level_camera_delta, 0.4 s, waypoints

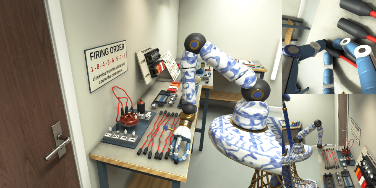R 153 604 698, -35 69 -64, 33 73 60, 16, tips 0 -15 146, 15 7 148, -15 7 149. Base. Camera 623, -1 37 93, 100 3 0

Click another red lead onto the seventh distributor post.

R483461498500500500485t500500500i494500498m506500498
